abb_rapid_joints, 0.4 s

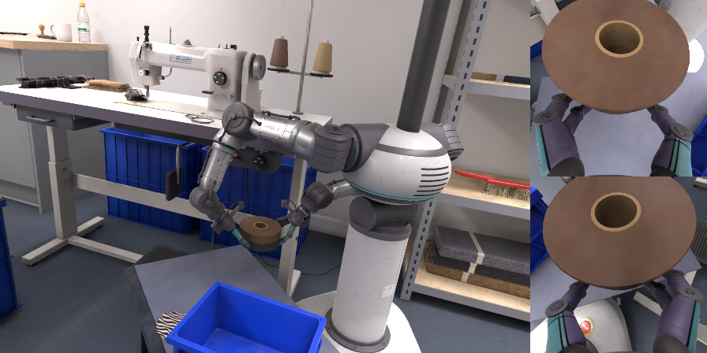R joints 49 -1 81 94 -150 -47 118, 198 182 152, 12 67 -73, 98 -18 -1, 61, tips 0 -35 96, 8 45 95, -8 30 97. L joints 100 26 -29 96 63 -65 -101, 210 284 156, -5 -67 -74, -100 8 0, 62, tips 0 34 96, 8 -46 94, -8 -32 97. Torso joints 16. Camera -613 676 673, 83 -45 -34, -44 -89 9
T_ROB_R: MoveAbsJ [48.6,-1.4,81.3,94.1,-149.9,-47.4,117.6], vmax, fine, tool0;
T_ROB_R: g_MoveTo 61.3;
T_ROB_R: Set_thumb [0.0,-35.0,96.3];
T_ROB_R: Set_index [7.6,45.0,94.7];
T_ROB_R: Set_middle [-7.6,30.3,97.4];
T_ROB_L: MoveAbsJ [100.0,26.1,-29.3,96.1,62.7,-65.5,-101.5], vmax, fine, tool0;
T_ROB_L: g_MoveTo 61.9;
T_ROB_L: Set_thumb [0.0,34.1,95.7];
T_ROB_L: Set_index [7.6,-46.3,94.3];
T_ROB_L: Set_middle [-7.6,-31.8,96.9];
Set_torso [15.8];

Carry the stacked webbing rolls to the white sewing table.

T_ROB_R: MoveAbsJ [53.7,-6.8,85.2,103.8,-147.2,-60.1,122.9], vmax, fine, tool0;
T_ROB_R: g_MoveTo 47.0;
T_ROB_R: Set_thumb [0.0,-30.0,96.3];
T_ROB_R: Set_index [7.6,32.0,97.7];
T_ROB_R: Set_middle [-7.6,31.7,97.4];
T_ROB_L: MoveAbsJ [114.2,24.5,-41.5,110.8,57.9,-68.7,-107.2], vmax, fine, tool0;
T_ROB_L: g_MoveTo 46.6;
T_ROB_L: Set_thumb [0.0,26.1,95.9];
T_ROB_L: Set_index [7.6,-30.2,97.3];
T_ROB_L: Set_middle [-7.6,-29.8,96.9];
Set_torso [16.9];
